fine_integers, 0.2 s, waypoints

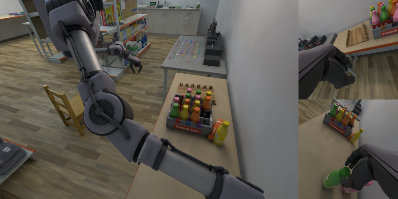R 373 -651 955, 0 0 -100, 65 76 0, 35, tips 15 22 124, 23 71 126, 5 72 125, -11 40 66, -27 38 60. L 267 276 965, 5 -11 -99, -100 3 -5, 20, tips 15 -29 124, 22 -64 125, 5 -65 125, -11 -41 66, -27 -38 60. Base. Camera 173 -760 1496, 14 77 -62, 98 -20 -2
37290,-65079,95460,10788,29505,48,3496,1505,2184,12433,2266,7133,12552,500,7228,12498,-1130,3992,6559,-2706,3772,5973,26730,27558,96514,21496,-22275,1733,2034,1463,-2907,12433,2200,-6430,12526,500,-6450,12538,-1135,-4052,6563,-2708,-3779,5960,0,0,0

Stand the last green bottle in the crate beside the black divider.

37411,-65010,94160,10781,29507,15,2694,1505,2584,12433,2166,6533,12552,500,6828,12498,-1138,3990,6568,-2708,3771,5981,26761,27560,96505,21493,-22273,1736,2083,1473,-2913,12434,2189,-6501,12507,500,-6496,12536,-1141,-4051,6572,-2735,-3773,5968,2,18,1
